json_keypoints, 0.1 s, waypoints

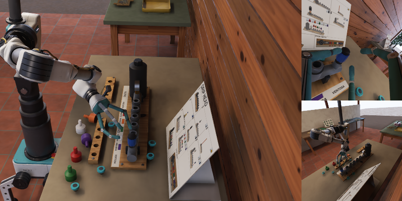R 540 -476 157, 63 -74 -21, -75 -66 4, 55, tips 0 -36 199, 28 16 199, -28 16 199. Base. Camera 652 -1530 1024, 0 83 -56, 100 2 2
{"arm": {"points": [464.2, -386.7, 182.3, 568.5, -451.2, 155.0, 512.2, -500.3, 158.1], "thumb": [0.0, -36.5, 199.1], "index": [28.2, 16.1, 199.0], "middle": [-28.1, 16.1, 199.5]}, "base": [0.0, 0.0, 0.000]}

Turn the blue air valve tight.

{"arm": {"points": [467.7, -388.7, 197.9, 567.9, -451.1, 155.2, 515.3, -501.1, 168.3], "thumb": [0.0, -37.4, 199.3], "index": [29.6, 17.1, 199.4], "middle": [-30.3, 16.8, 199.8]}, "base": [-0.1, -0.3, 0.000]}
